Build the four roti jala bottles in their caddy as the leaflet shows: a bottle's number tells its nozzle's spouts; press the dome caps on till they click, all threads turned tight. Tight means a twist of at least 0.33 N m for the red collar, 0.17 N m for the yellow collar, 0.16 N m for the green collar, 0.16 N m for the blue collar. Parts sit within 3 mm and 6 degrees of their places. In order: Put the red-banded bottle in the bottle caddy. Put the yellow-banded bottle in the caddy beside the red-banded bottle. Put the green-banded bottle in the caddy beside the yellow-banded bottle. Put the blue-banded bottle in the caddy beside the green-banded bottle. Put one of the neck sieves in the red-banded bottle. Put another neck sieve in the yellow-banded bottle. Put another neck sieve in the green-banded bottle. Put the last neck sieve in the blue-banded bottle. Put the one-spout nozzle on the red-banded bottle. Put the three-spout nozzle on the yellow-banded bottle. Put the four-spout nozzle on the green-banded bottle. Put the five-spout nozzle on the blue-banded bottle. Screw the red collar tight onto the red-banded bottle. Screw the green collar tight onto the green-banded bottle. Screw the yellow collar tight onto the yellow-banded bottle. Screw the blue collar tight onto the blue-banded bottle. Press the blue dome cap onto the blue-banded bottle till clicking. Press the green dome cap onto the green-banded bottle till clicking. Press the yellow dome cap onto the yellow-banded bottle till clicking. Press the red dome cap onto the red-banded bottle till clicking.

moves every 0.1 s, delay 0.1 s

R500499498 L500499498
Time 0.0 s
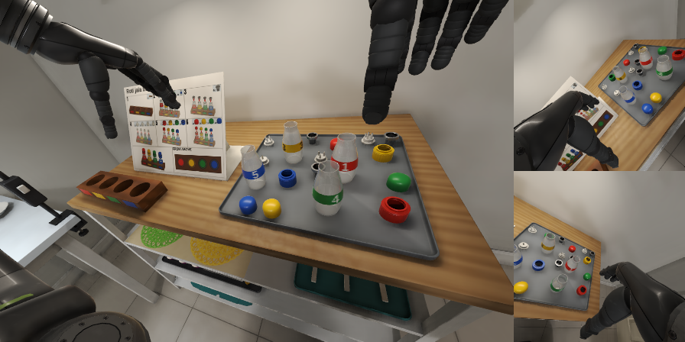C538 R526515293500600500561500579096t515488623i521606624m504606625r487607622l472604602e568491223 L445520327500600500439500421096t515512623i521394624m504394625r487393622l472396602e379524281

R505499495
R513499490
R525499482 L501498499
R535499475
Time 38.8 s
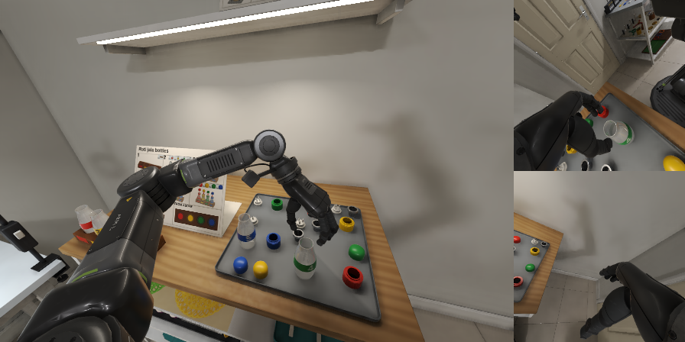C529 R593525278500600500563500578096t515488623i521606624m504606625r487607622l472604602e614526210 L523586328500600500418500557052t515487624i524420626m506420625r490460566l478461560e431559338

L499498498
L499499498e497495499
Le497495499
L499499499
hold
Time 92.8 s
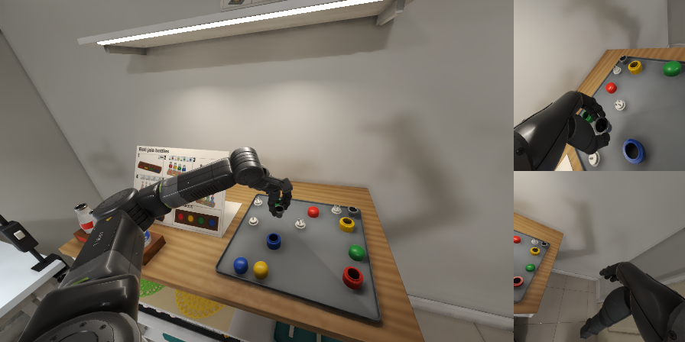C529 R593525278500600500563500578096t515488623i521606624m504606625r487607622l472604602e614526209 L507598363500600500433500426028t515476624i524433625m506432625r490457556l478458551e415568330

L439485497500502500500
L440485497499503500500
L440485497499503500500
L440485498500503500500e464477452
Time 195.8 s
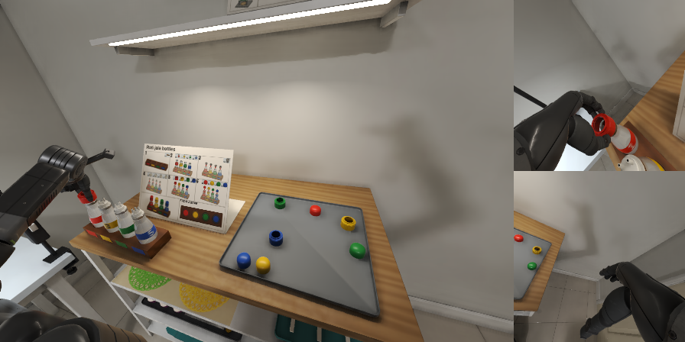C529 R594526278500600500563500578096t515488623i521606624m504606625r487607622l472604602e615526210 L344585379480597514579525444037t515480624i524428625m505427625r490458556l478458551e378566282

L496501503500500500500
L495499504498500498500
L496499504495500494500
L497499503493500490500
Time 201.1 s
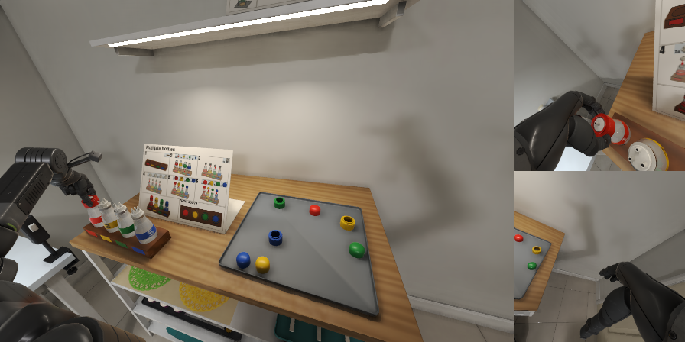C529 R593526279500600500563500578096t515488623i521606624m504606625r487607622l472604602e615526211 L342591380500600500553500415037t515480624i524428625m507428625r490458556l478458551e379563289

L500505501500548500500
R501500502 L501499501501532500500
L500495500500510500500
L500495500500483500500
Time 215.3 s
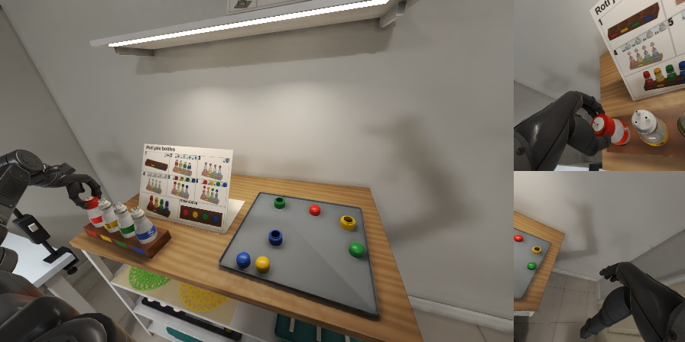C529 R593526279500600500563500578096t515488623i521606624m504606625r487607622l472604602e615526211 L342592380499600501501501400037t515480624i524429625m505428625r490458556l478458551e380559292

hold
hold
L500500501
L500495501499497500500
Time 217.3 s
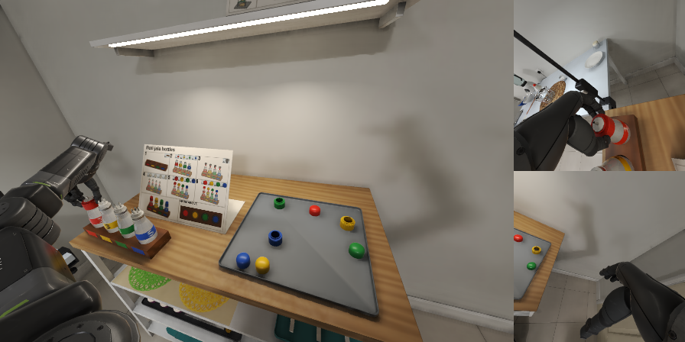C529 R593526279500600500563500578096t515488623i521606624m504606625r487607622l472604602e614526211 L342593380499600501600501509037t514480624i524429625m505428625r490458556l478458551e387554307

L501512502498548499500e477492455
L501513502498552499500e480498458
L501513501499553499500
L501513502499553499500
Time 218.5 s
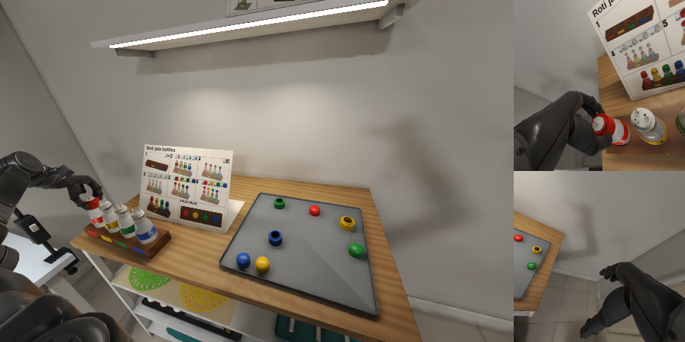C529 R593526279500600500563500578096t515488623i521606624m504606625r487607622l472604602e614527211 L342593381500600501499501400037t518480624i524429625m504429624r490458556l478458551e380558293

hold
L500511501
L500503501
L500496501499498500500
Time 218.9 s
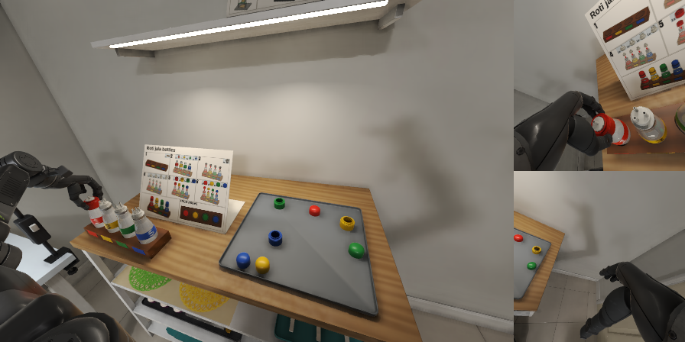C529 R593526279500600500563500578096t515488623i521606624m504606625r487607622l472604602e614526211 L342593381500600501498501400037t519480624i524428625m504429624r490458556l478458551e380558294

L500495501499484500500
L501496501500467500500
L502497499501455500500e492490477
L503497499501451500500t503466489
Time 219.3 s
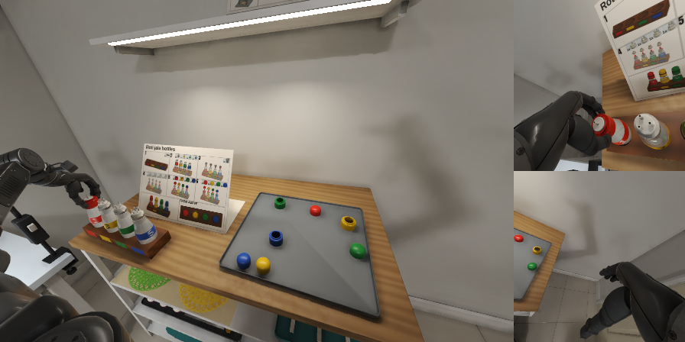C529 R593526279500600500563500578096t515488623i521606624m504606625r487607622l472604602e615526210 L342592380500600499517499402037t516480624i524429625m505428625r490458556l478458551e379556288

L502498499501452500500e501494500
L500497496504466498500
L498498492508484496500
L494498485512496495500t504467489
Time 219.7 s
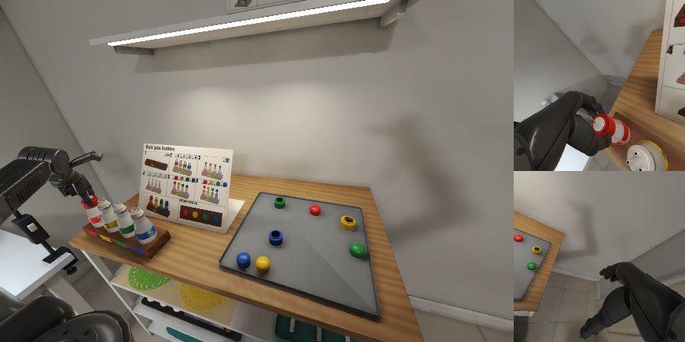C529 R593525278500600500563500578096t515488623i521606624m504606625r487607622l472604602e615526210 L343591379500600501568501427037t516480624i524429625m505428625r490458556l478458551e378553285

L494498482516500494500
L494499480518500493500e491520461
L495501481519500492500
L495506483518500492500
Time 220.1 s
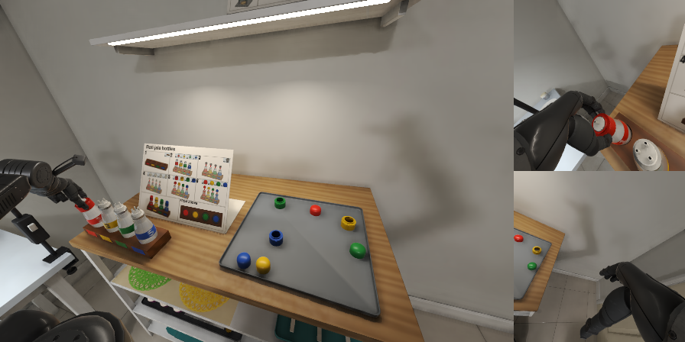C529 R594525278500600500563500578096t515488623i521606624m504606625r487607622l472604602e615526210 L340591374507598520571509430037t518480624i524428626m505428625r490458556l478458551e375557272

L495511485516500493500
L498512490510500496500
L500513496505502499500
L502511501502513505500
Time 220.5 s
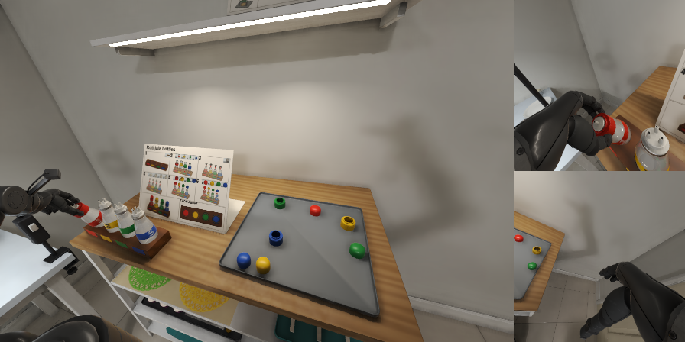C529 R593526279500600500563500578096t515488623i521606624m504606625r487607622l472604602e615526210 L338593369515590541573518434037t519480624i524428626m505428625r490458556l478458551e374566260

L501510502502525511500
L501510503503534516500t497468490m501515495
L501509503504537517500
L501509502505538517500
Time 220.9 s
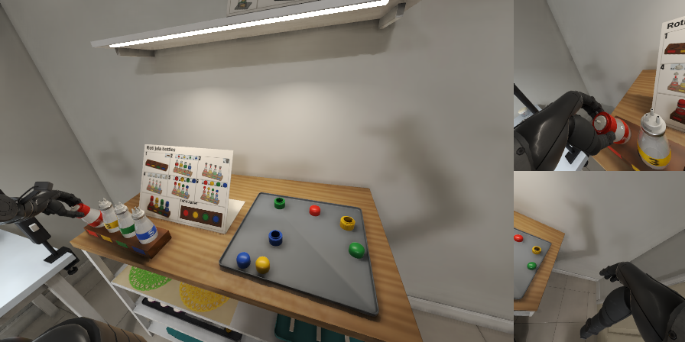C529 R593526279500600500563500578096t515488623i521606624m504606625r487607622l472604602e615526211 L338594370515590542551529419036t526479624i524427626m505430624r490458556l478458551e375572261

L501507502504531514500
L501503502502518509500
L502499502499508504500
L502496503497503502500
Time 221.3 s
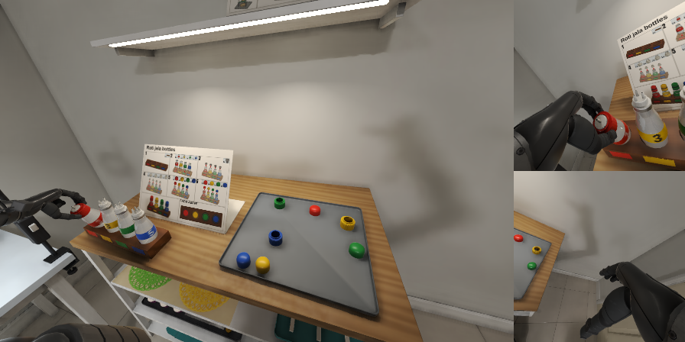C529 R593526279500600500563500578096t515488623i521606624m504606625r487607622l472604602e615526211 L338594370515589542513541410035t529479623i523426626m506430624r490458556l478458551e376578267

L503493506493502503500
L505492510488501505500t493468490
L508492515484501507500
L509494518482500508500t503467489i497517495m500516494
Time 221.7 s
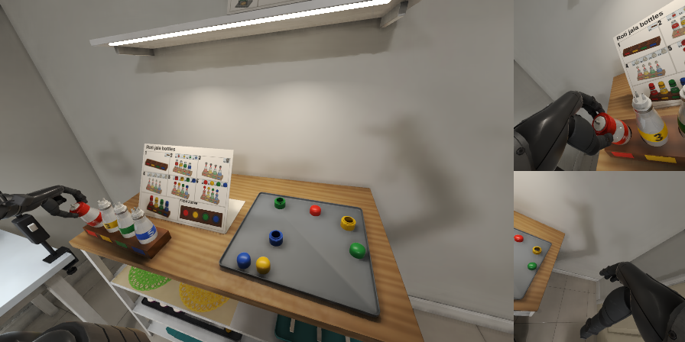C529 R593525279500600500563500578096t515488623i521606624m504606625r487607622l472604602e615526210 L339592371513593535509534406037t519480624i525427626m506428625r490458556l478458551e376573270

L509496519481500508500
L509498519481500508500t504467489
L508500517484500506500
L507502513489500505500
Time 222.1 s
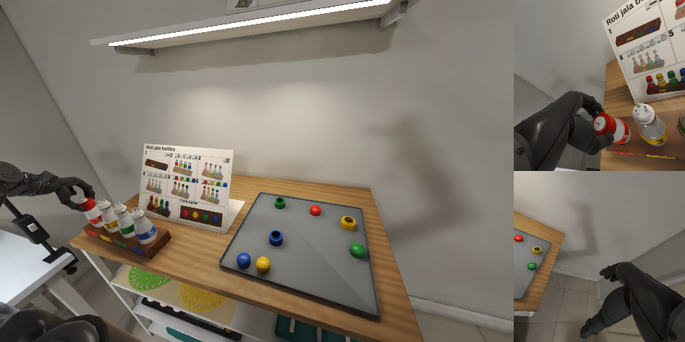C529 R594526278500600500563500578096t515488623i521606624m504606625r487607622l472604602e615526210 L341591377504599511507511401037t522480624i524427625m506429625r490458556l478458551e377561282

L505502507494500503500
Lt502467489i498518496
hold
hold
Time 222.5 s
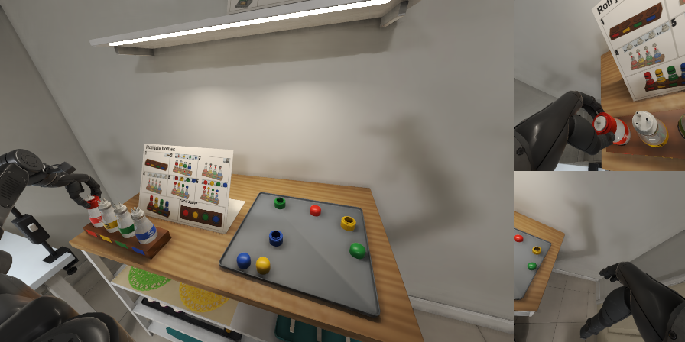C529 R594526278500600500563500578096t515488623i521606624m504606625r487607622l472604602e615526210 L343592380500600500507500400036t525480624i524427625m506430625r490458556l478458551e380558290

hold
L501499500t499474493i498514497m500510497
L501498500t500491498i499505499m500503499
Lt500501500i500499500m500499500
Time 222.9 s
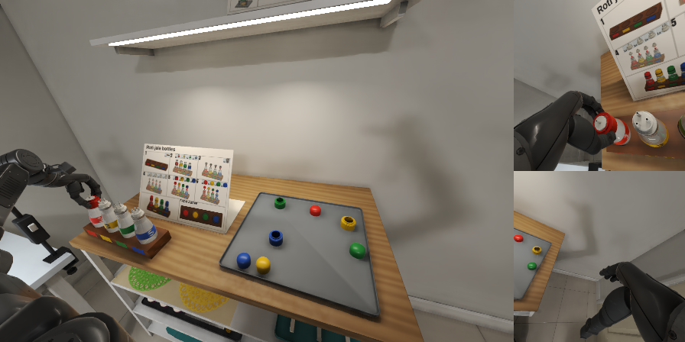C529 R594526278500600500563500578096t515488623i521606624m504606625r487607622l472604602e615526210 L343592380500600500507500400036t526480624i524427626m505430624r490458556l478458551e380558290

L501498500t500501500i500499500m500499500
Lt499501500i500498500m500498500
L501496499t500501500i500498500m500498500
L501487499t498505500i500495500m500494500r500501501l500501501
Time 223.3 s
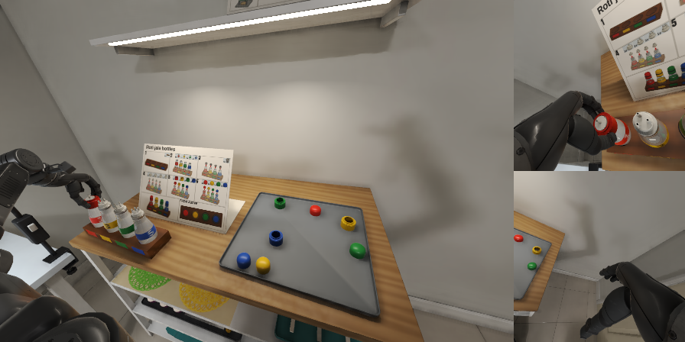C529 R594526278500600500563500578096t515488623i521606624m504606625r487607622l472604602e615526210 L343592380500600500507500400041t527482624i524425626m505428625r490458556l478458551e380558290

L502474499t494509500i500492500m501490500r500503503
L504459499t492506500i500494499r500502506l501502505
L510449499499501500500t492501500i500499499m501497500l501501504
L526454497499504500500t495501500i500499500m500498500r500500503l501502504
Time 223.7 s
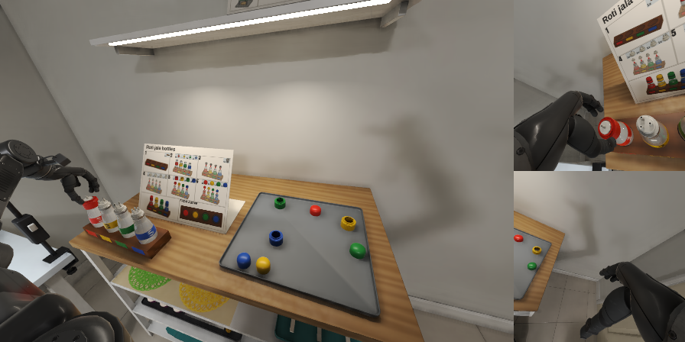C529 R594526278500600500563500578096t515488623i521606624m504606625r487607622l472604602e615526209 L343584380500600501507501400056t521489624i524417625m506419625r490460559l478460553e381555291

L543467494500507500500t497501500r500500502l501501503
L556483491500508500500r500500502
L561494489500509500500r500500502
L564501489500510500500r500500502l500500501
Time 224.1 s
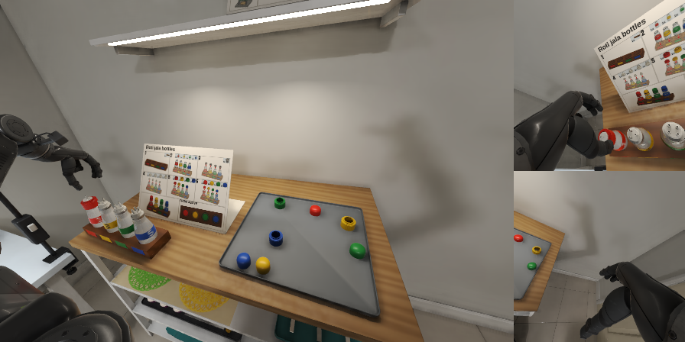C529 R594526278500600500563500578096t515488623i521606624m504606625r487607622l472604602e615526209 L356570378499600500500500400058t516490624i524416625m506417625r490460564l479462558e379552288

L563503490500510499500r500500502
L564503490500510499500l500499501
L564503490499510499500
L564503490500511499500
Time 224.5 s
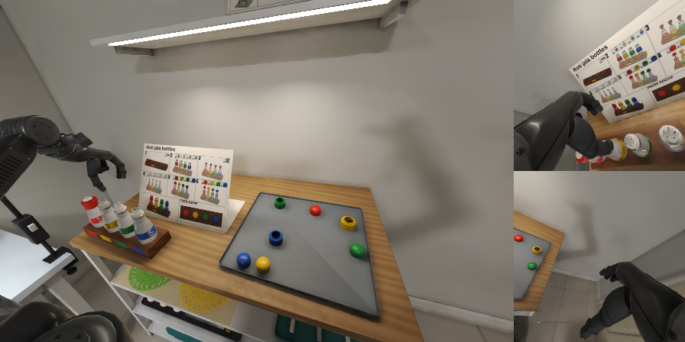C529 R594526278500600500563500578096t515488623i521606624m504606625r487607622l472604602e615526210 L379571374499600500487500401059t516490624i524416625m506417625r490460566l479461559e377554280

L564503490500511499500e500504501
L564503490500510499500e501505505
L563502491499510499500
L563502491499510499500
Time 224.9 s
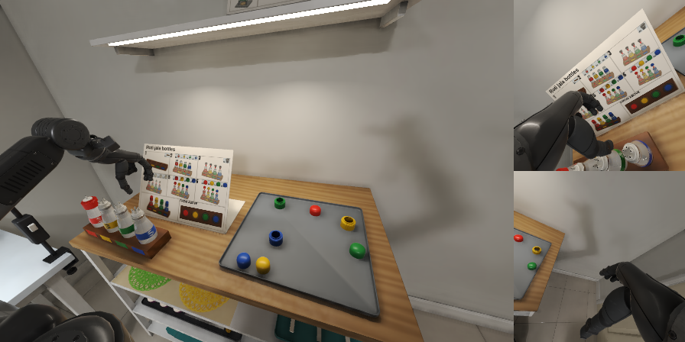C529 R593526278500600500563500578096t515488623i521606624m504606625r487607622l472604602e615526210 L403572371499600501474500404059t516490624i524416625m506417625r490460566l479461559e377555280

L563502490500510500500
L563502490500510500500
L562502490500510500500
L562502490500510499500
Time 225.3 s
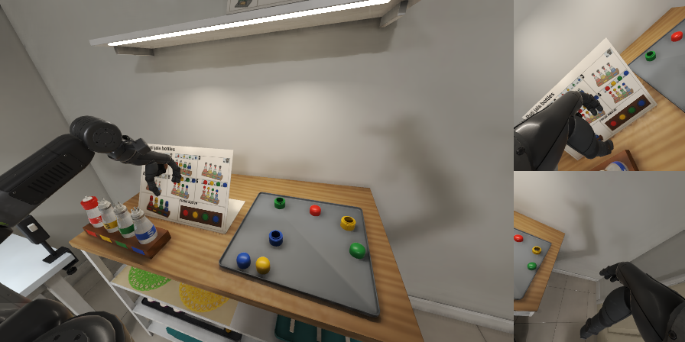C529 R593526278500600500563500578096t515488623i521606624m504606625r487607622l472604602e615526210 L427573368499600500461500408059t516490624i524416625m506417625r490460566l479461559e378554285

L562502490500510499500
L563502491500510499500
L563502492500510500500
L563502497500510500500
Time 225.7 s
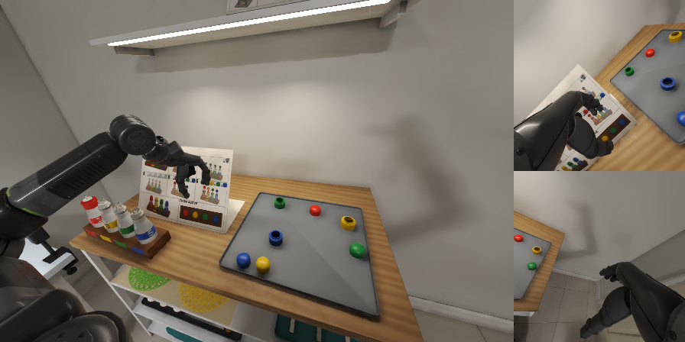C529 R593526279500600500563500578096t515488623i521606624m504606625r487607622l472604602e615526210 L451575364500600500449500414059t516490624i524416625m506417625r490460566l479461559e383554296

L562503502500511500500
L562504510500511500500
L560505516500511500500
L557506524500511500500e544508542
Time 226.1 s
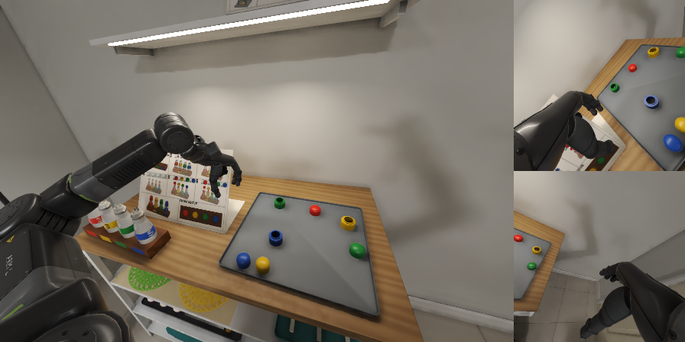C529 R593526279500600500563500578096t515488623i521606624m504606625r487607622l472604602e615526210 L474576365499600500438500422059t516490624i524416625m506417625r490460566l479461559e394557314

L553506531500511499500
L548506537501511499500
L544508542501511500500
L539512544501510500500
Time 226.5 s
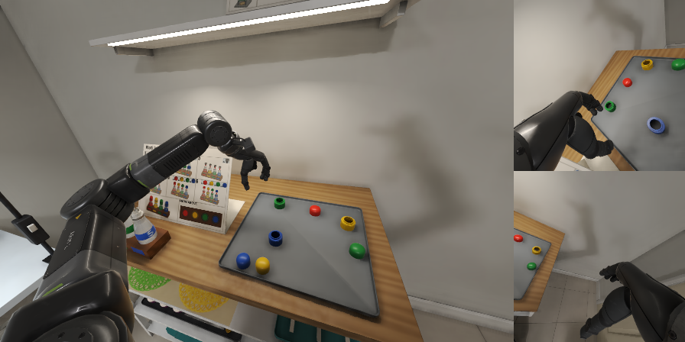C529 R593526279500600500563500578096t515488623i521606624m504606625r487607622l472604602e615526210 L494579377500600499427499432059t516490624i524416625m506417625r490460566l479461559e412560329

L536518544501509500500
L531530539501508499500
L525540532501507500500e532512510
L517549523e520515505
